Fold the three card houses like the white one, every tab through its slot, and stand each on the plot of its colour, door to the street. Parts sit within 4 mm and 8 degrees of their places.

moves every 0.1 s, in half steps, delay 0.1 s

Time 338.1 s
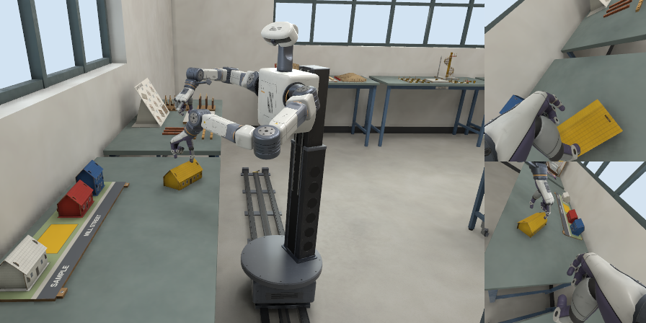C521 R424614719500600500447500415024t516519606i517574607m506543574r491540566l479539559e478575809 L434638626500600500587500450047t515495624i515411624m506457574r491460566l479460560e518598561

hold
hold
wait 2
R502498499
R503496501 L502500499
hold
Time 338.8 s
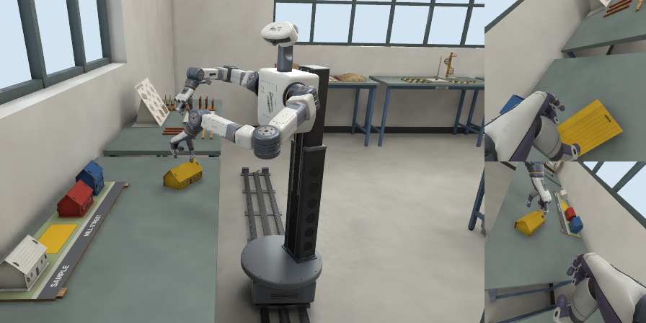C521 R424614719500600500446500416024t516519606i517574607m506543574r491540566l479539559e479573810 L434638626500600500587500450047t515495624i515411624m506457574r491460566l479460560e518598561

hold
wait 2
Lt500501500m500500501
Lt500504500i501496501m500499510r500501504l500501501
Lt500510501i503493502m499492530r499501521l502504511
Lt500514500i505487501m498465546r497477549l499493535
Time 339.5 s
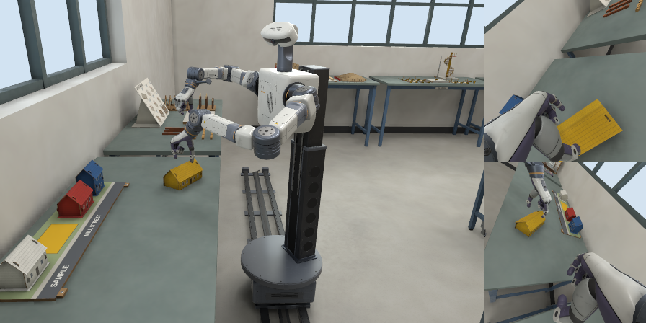C521 R424613719500600500446500416024t516519606i517574607m506543574r491540566l479539559e479572810 L434638626500600500587500450048t515496624i515409624m506457576r491460566l479461560e518598561

Lt500512499i505488499m498446539r496441551l495462547
Li502493499m499451521r498440533l491439532
Lt500503499i502497499m499470505r500460508l493448510
Li501499500m500485500r501483498l499473496
Lr500490498l501489496
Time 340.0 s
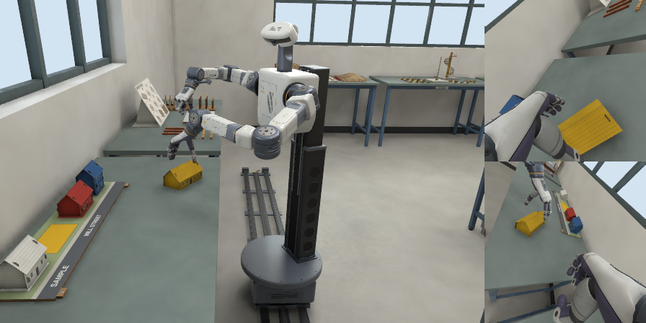C521 R424613719500600500446500416024t516519606i517574607m506543574r491540566l479539559e479572810 L434638626500600500587500450096t515511623i520394624m504404626r487406624l473417609e518598561

Ll500493496
Ll499494497
Lt500499500i500501500m500501499r500501500
L501510502i500501500r500501500l500499500e498496501
L499522503m500501500
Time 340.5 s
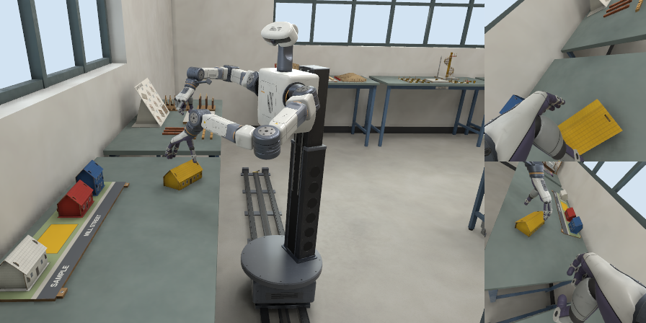C521 R424613719500600500446500416024t516519606i517574607m506543574r491540566l479539559e479572810 L434638626500600500587500450096t515512623i521395624m504394625r487393621l472396602e518598561

L498538501
L498552501
L498558501500502500500
L499558503
L498548501
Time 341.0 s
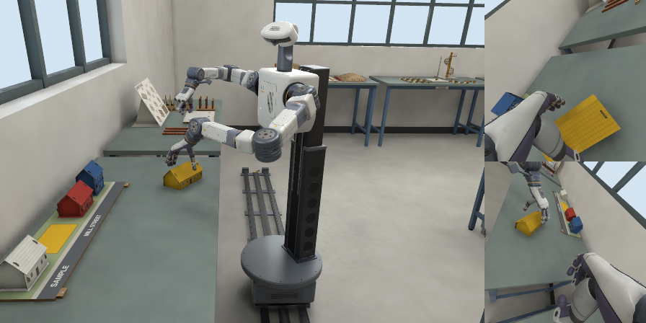C521 R424613719500600500446500416024t516519606i517574607m506543574r491540566l479539559e479572810 L434648627500600500586500449096t515511623i521395624m504395625r487394622l472396603e519601562

L500534500
L500516500
hold
hold
L500500500t500495501i500504501m500503500r500504500l500502501
Lt500490501i500509501m500505500r500505500
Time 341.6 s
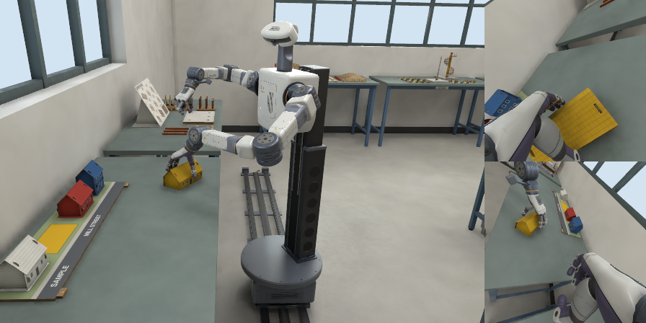C521 R424613719500600500446500416024t516519606i517574607m506543574r491540566l479539559e479572810 L434655627500600500586500449096t515511623i521395624m504395625r487394622l472396603e519605563

Lt500490501r500505500l500502501
Lt500492501i500506500m500505500r500505500
Lt500499500i500500501m500505500r500505500
Li500500501m500505500r500505500
Lm500501500r500505500l500497498
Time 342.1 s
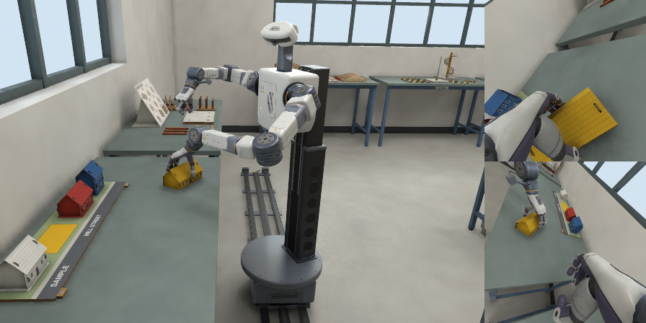C521 R424613719500600500446500416024t516519606i517574607m506543574r491540566l479539559e479572810 L434655627500600500586500449086t515503624i521402625m504402625r488402621l472399604e519605563

Lt500492501i500504500r500501500
Lt499487501i500506500r500501500
Lt499483501i500507500m500502500l500499500
Lt500485501m500503500
Li500508501m500505500r500503501
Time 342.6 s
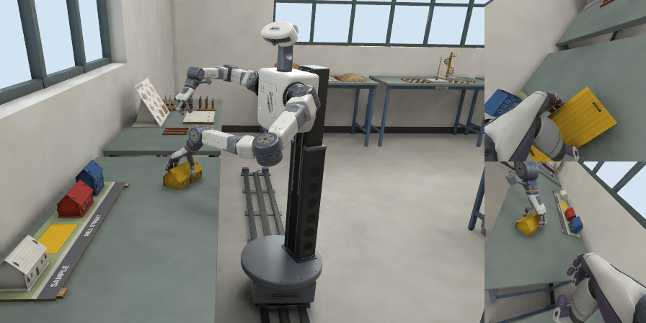C521 R424613719500600500446500416024t516519606i517574607m506543574r491540566l479539559e479572810 L434655627500600500586500449084t515501624i521403625m504402625r487403621l472395602e519605563

hold
Lm500504500
hold
Lt500486501r500502500
L500498500
L500490500
L502474493500496500500
L509452478500486500500
L518444455500478500500
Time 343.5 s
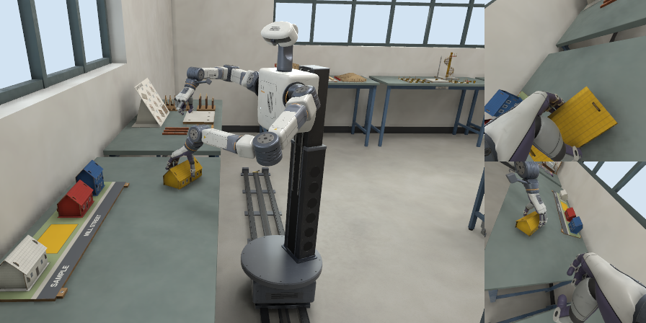C521 R424613719500600500446500416024t516519606i517574607m506543574r491540566l479539559e479572810 L434653626500600500587500450083t515501624i521403625m504402625r487403621l472396602e519604563

L529464432500474500500
L538486414499472498500e562478461
L540496409499472498500
L538496410500474500500
L538498410500474500500
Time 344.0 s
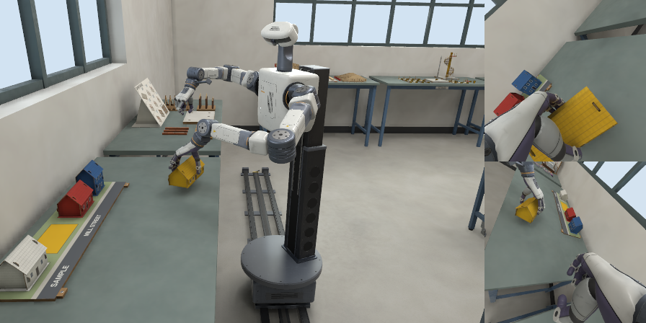C521 R424613719500600500446500416024t516519606i517574607m506543574r491540566l479539559e479572810 L441645609500600500596500471083t515501624i521403625m504402625r487403621l472396602e532598554

L539500407500474500500
L540500409500474500500
L538498410499474498500
L538498410499472498500
L538498410497472499500
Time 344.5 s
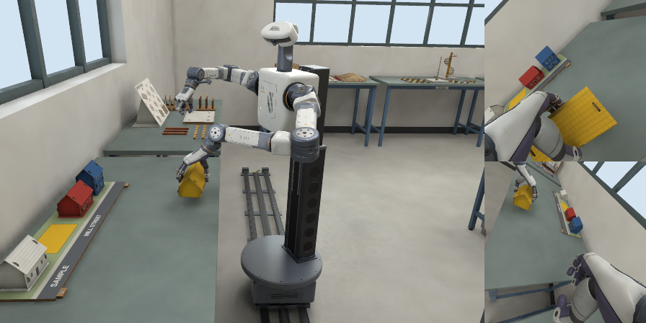C521 R424613719500600500446500416024t516519606i517574607m506543574r491540566l479539559e479572810 L451645586500600500600500494083t515501624i521403625m504402625r487403621l472396602e551595548

L539498407498474501500e562474491
L539498407500474500500e557472493
L538498410500474500500e554476496
L538498410499472498500e546478498
R500500500 L538498410497472499500
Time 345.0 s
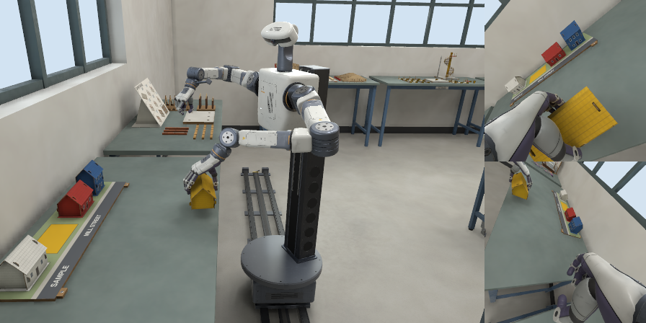C521 R425613719500600500446500416024t516519606i517574607m506543574r491540566l479539559e479572810 L461644562500600500598500518083t515501624i521403625m504402625r487403621l472396602e566589546

L540498409498474501500
L540500409498474501500
L538498410500474500500
L538498410500474500500
L537498408500472500500
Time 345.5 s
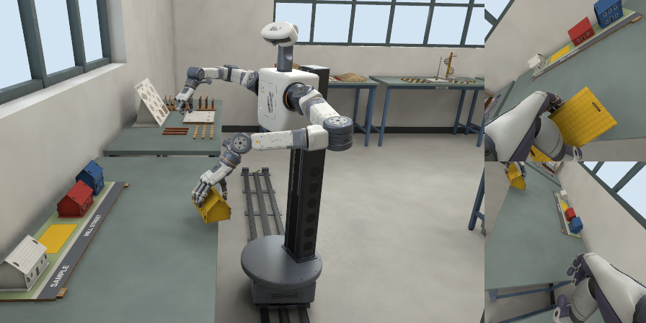C521 R425613719500600500446500416024t516519606i517574607m506543574r491540566l479539559e479572810 L472644539501600499591500541083t515501624i521403625m504402625r487403621l472396602e576584547

L539498407497472499500t499487501i499509501r501502500
L537498413497474499500
L536498417500474500500
L530498430500472500500
L524498447498472501500
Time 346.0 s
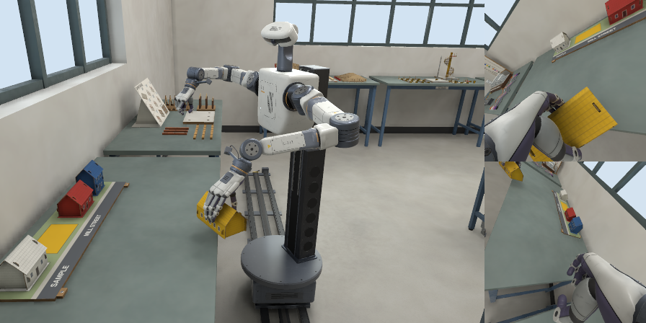C521 R425613719500600500446500416024t516519606i517574607m506543574r491540566l479539559e479572810 L481643516501600499579500561084t514502624i521403625m504403625r488403621l472396602e581582548

L513500466498478501500
L507500483500488500500
hold
hold
hold
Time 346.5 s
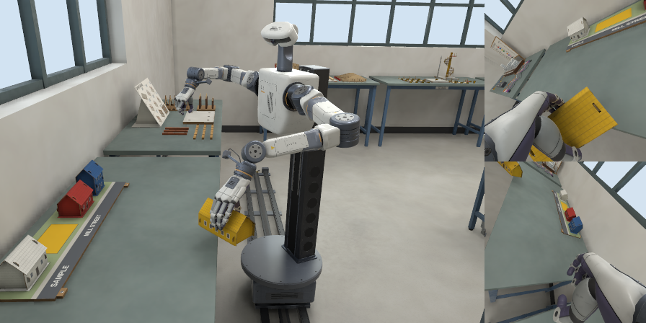C521 R425613719500600500446500416024t516519606i517574607m506543574r491540566l479539559e479572810 L485643508501600499568500573084t514502624i521403625m504403625r488403621l472396602e581582548

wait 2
B501503496
B504510488
B508519477
B510528466
Lt501486501 B512536457
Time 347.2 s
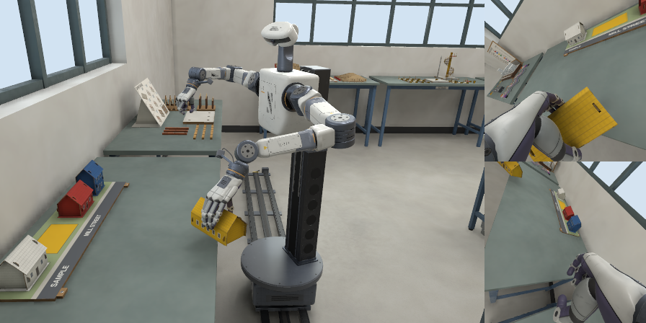C521 R426613720500600500442500418024t516519606i517574607m506543574r491540566l479539559e483572808 L476643506501600499572500570084t514502624i521403625m504403625r488403621l472396602e576582543

B514544449
B515551442
B514558435
B512563430
B509567426
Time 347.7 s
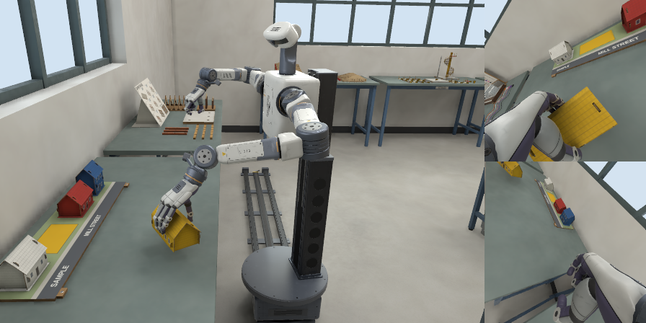C521 R438613719500600500427500432024t516519606i517574607m506543574r491540566l479539559e510572794 L442643499501600499585500553084t515502624i521403625m504403625r488403621l472396602e549582516

B505569426
B502570425
B499570426
B495565429
R500500500499500498500 B491561433
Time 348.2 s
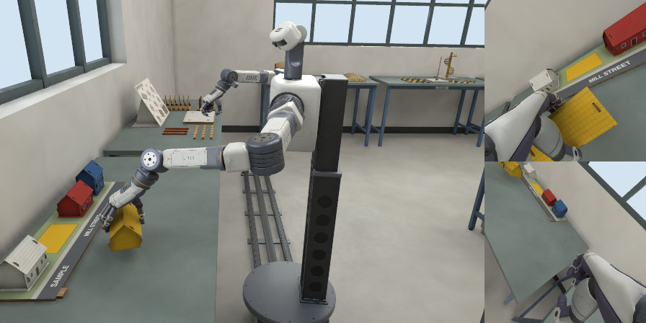C521 R461613711500600500411500455024t516519606i517574607m506543574r491540566l479539559e550572765 L405643499501600499596500528084t515502624i521403625m504403625r488403621l472396602e511582487

B489554439
B489547446
B489539455
B490530464
B492522473
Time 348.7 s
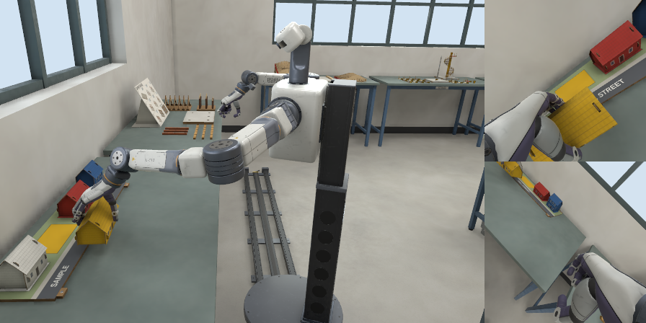C521 R481613703500600500404500473024t516519606i517574607m506543574r491540566l479539559e582572735 L386643505500600499600500509084t515502624i521403625m504403625r488403621l472396602e484582472

R501502504 B494513483
hold
hold
hold
hold
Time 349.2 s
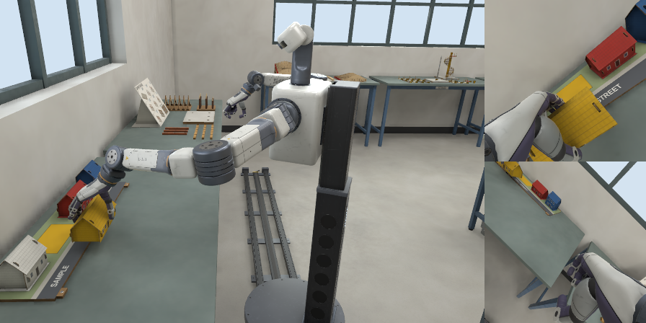C521 R488613701500600500402500478024t516519606i517574607m506543574r491540566l479539559e590572727 L382643508500600499600500504084t515502624i521403625m504403625r488403621l472396602e478582469

hold
Lt501487501i500509501r499502500
hold
hold
L480500503
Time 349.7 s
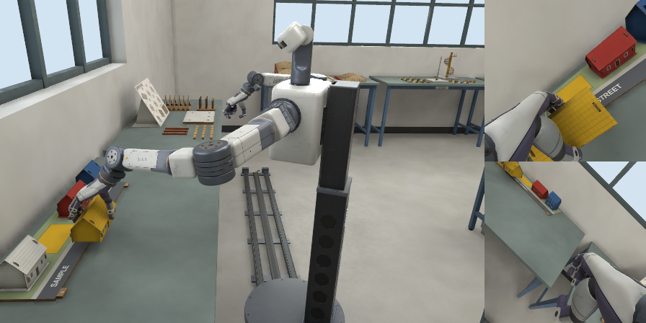C521 R488613701500600500402500478024t516519606i517574607m506543574r491540566l479539559e590572727 L382643508500600499600500504084t515502624i521404625m504403625r487403621l472396602e478582469

L457502505
L432504507
L417506506
L409506507
L411508506
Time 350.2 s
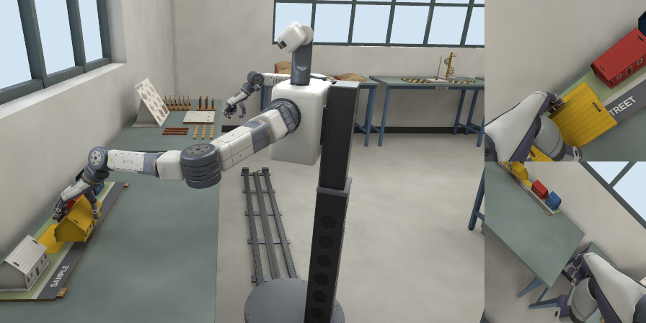C521 R488613701500600500402500478024t516519606i517574607m506543574r491540566l479539559e590572727 L368644509500600499600500504083t515502624i521404625m504403625r487403621l472396602e470587476

L417512504
L428514500t499487501r501503501
L442514499
L459512498
L478508499r500501500
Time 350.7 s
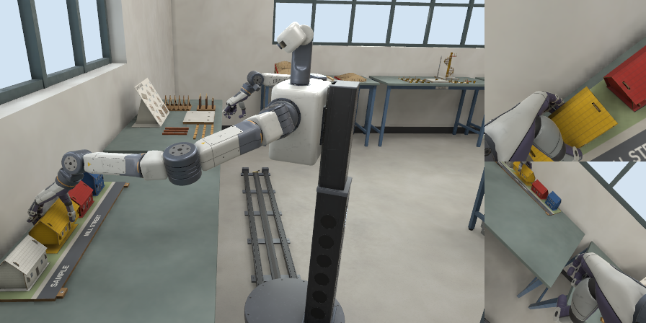C521 R488613701500600500402500478024t516519606i517574607m506543574r491540566l479539559e590572727 L350647510501600499600499504084t515502624i521404625m504403625r487403622l472396602e455592494

hold
L499498498
hold
hold
L498508501498502501500
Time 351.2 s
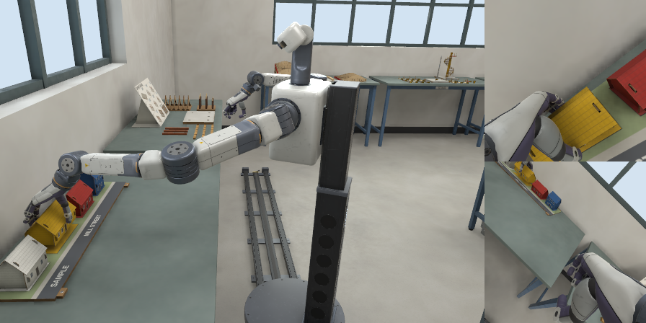C521 R488613701500600500402500478024t516519606i517574607m506543574r491540566l479539559e590572727 L347648510500600499600500504084t514502624i521404625m504403625r487403621l472396602e453593497

L498518501
L498524501
L498522501497500499500
L498516501
L500512500
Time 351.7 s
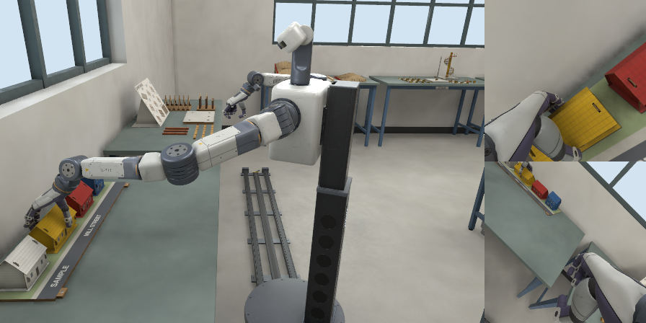C521 R488613701500600500402500478024t516519606i517574607m506543574r491540566l479539559e590572727 L347652510500600497600500503084t514502624i521404625m504403625r487403621l472396602e452595498

hold
L500504500
L500502500
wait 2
L500502500t500493501i500504501m500501500r500501500
Lt501500500i500501500m500501500r500501500
Lt500502500i500498500m500498500r500498500
Lt500504500i500496500m500496500r500496500
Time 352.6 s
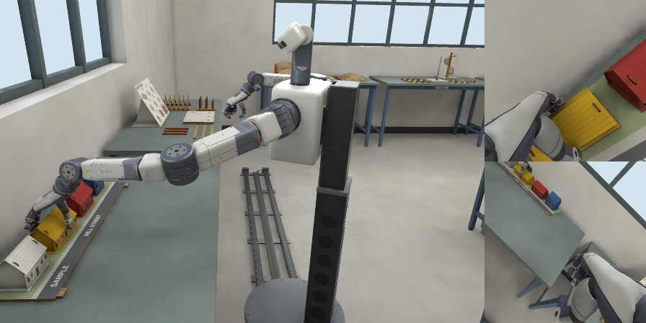C521 R488613701500600500402500478024t516519606i517574607m506543574r491540566l479539559e590572727 L347654510500600497600500503085t515503624i521403625m504403625r487403621l472396602e452595499

Lt500509499i500493500m500490500r500490500
Lt500509499m500492500
L500496500t501505499i500495499
L502494499i500498499m500499500r500499500
L502488499
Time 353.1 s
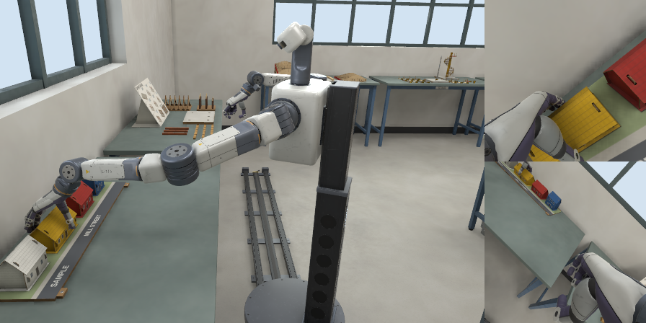C521 R488613701500600500402500478024t516519606i517574607m506543574r491540566l479539559e590572727 L347653510500600497600500503096t515513623i521395624m504393625r487393621l472396602e452595499

L502478499
L500446500e502474487
L502414499e502458480
L504396499
L511400496
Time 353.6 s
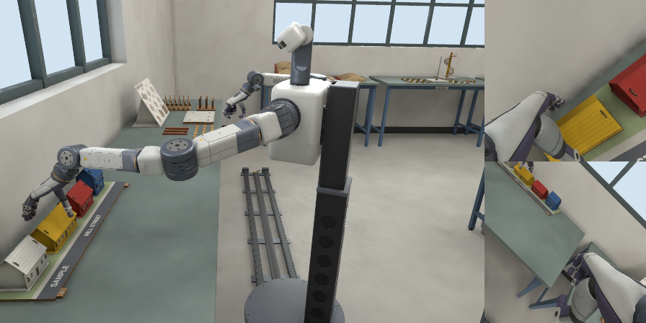C521 R488613701500600500402500478024t516519606i517574607m506543574r491540566l479539559e590572727 L347640509500600497600500503096t515512623i521394624m504393625r487393621l472396602e453590496

L533412486
L559432475
L582458467
L591474463
L589484464
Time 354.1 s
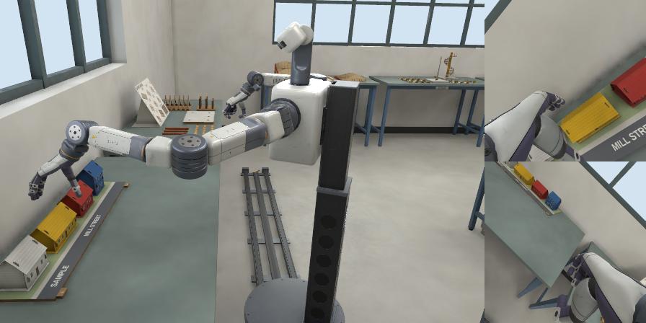C521 R488613701500600500402500478024t516519606i517574607m506543574r491540566l479539559e590572727 L358623505500600496600500503096t515512623i521394624m504393625r487393621l472396602e461583483

L580488469
L562492478
L543494483
L522498490
hold
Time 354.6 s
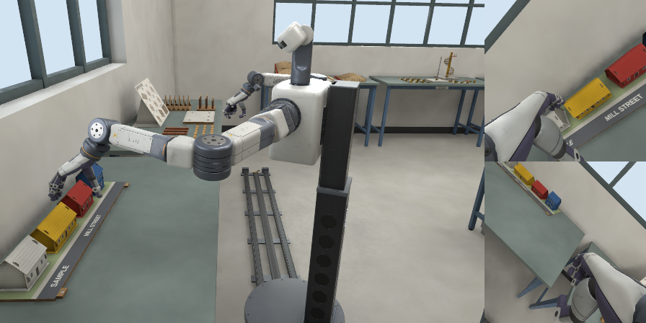C521 R488613701500600500402500478024t516519606i517574607m506543574r491540566l479539559e590572727 L377620498500600496600500503096t515512623i521394624m504393625r487393621l472396602e477578469

L502502499
hold
L500500500
hold
hold
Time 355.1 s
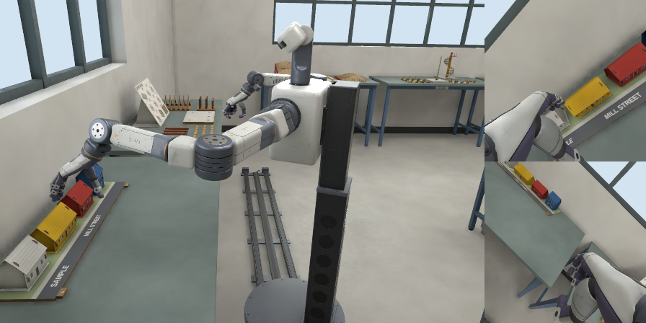C521 R488613701500600500402500478024t516519606i517574607m506543574r491540566l479539559e590572727 L378620498500600497600500503096t515512623i521394624m504393625r487393621l472396602e479578469

hold
hold
hold
hold
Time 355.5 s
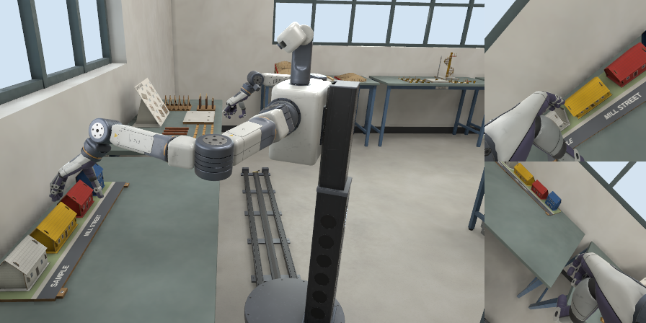C521 R488613701500600500402500478024t516519606i517574607m506543574r491540566l479539559e590572727 L377620498500600497600500503096t515512623i521394624m504393625r487393621l472396602e478578469

hold
hold
hold
hold
hold
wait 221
done
